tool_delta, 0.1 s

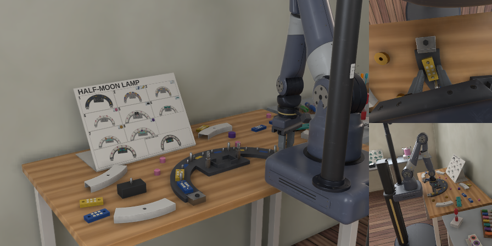R 329 576 1394, 0 100 0, -71 0 -71, 35. Base. Camera 612, 0 32 95, 100 1 0

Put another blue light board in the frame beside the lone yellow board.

R490487474500500490509 B500500500
